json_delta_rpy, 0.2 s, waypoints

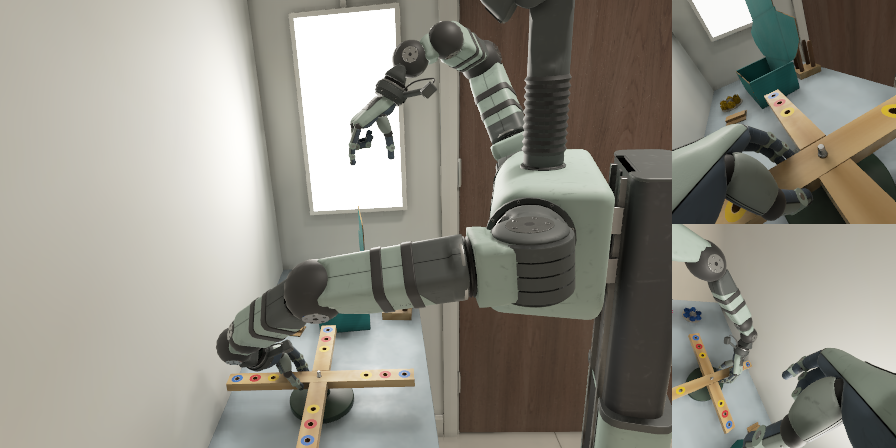R 365 -79 508, 0 0 -100, 82 57 0, 46, tips 13 -2 105, 12 77 105, 5 37 62, -8 34 55. L 511 58 61, -46 -11 -88, -25 97 1, 32, tips 12 -16 105, 20 -60 106, 6 -61 105, -9 -36 47. Base. Camera 102 844 720, 33 -88 -34, -94 -32 -8

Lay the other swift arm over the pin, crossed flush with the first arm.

{"right": {"position": {"x": 13.1, "y": -94.1, "z": -52.0}, "rotation": {"roll": 0.0, "pitch": 0.1, "yaw": 3.5}, "grip": 0.39, "thumb": {"thumb_x": 0.0, "thumb_y": 12.0, "thumb_z": 0.0}, "index": {"index_x": 0.0, "index_y": -10.0, "index_z": 0.0}, "middle": {"middle_x": 0.0, "middle_y": 0.0, "middle_z": 0.1}, "ring": {"ring_x": 0.0, "ring_y": 0.1, "ring_z": -0.6}}, "left": {"position": {"x": 0.0, "y": -0.4, "z": 0.6}, "rotation": {"roll": -0.2, "pitch": 0.0, "yaw": 0.0}, "grip": 0.46, "thumb": {"thumb_x": -0.3, "thumb_y": 3.2, "thumb_z": 0.0}, "index": {"index_x": -0.4, "index_y": -3.7, "index_z": 0.1}, "middle": {"middle_x": -0.1, "middle_y": -3.8, "middle_z": 0.1}, "ring": {"ring_x": 0.0, "ring_y": 0.5, "ring_z": 0.5}}, "base": {"forward": 0.2, "left": -0.4, "turn_left": 0.0}}
